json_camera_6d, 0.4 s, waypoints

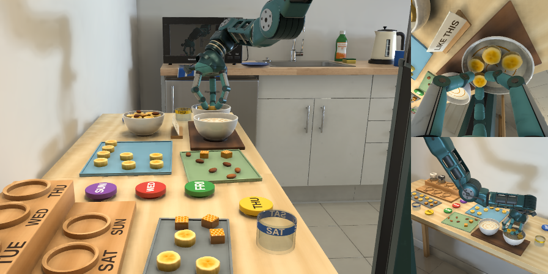R 18 -95 1140, 1 100 -4, 92 1 40, 24, tips 0 -20 152, 17 10 152, -19 11 152. Base. Camera 1109, 0 -96 -26
{"arm": {"position": [0.018, -0.095, 1.140], "rotation": [-0.398, 0.046, 0.916, 0.917, 0.005, 0.399], "gripper": 0.024, "thumb": [0.000, -0.020, 0.152], "index": [0.017, 0.010, 0.152], "middle": [-0.019, 0.011, 0.152]}, "base": [0.000, 0.000, 0.000]}

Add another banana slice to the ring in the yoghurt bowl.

{"arm": {"position": [0.018, -0.094, 1.140], "rotation": [-0.398, 0.044, 0.916, 0.917, 0.005, 0.398], "gripper": 0.029, "thumb": [0.000, -0.022, 0.152], "index": [0.020, 0.011, 0.153], "middle": [-0.021, 0.012, 0.152]}, "base": [0.000, 0.000, 0.000]}
